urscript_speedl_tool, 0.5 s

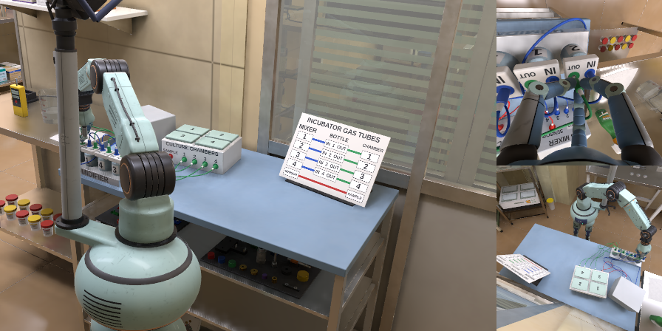R -612 761 1857, -19 92 33, -46 -38 80, 8, tips 0 -14 145, 9 4 145, -10 5 146. Base. Camera 897, 2 42 91, 100 -5 0

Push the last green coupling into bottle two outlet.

speedl(in_tool([0.001, -0.004, 0.016, 0.00, 0.00, 0.00]), a=5)
rq_move(241)
set_thumb([0.000, 0.000, 0.000])
set_index([0.000, 0.000, 0.000])
set_middle([0.000, 0.000, 0.000])
set_base([0.000, 0.000, 0.000])
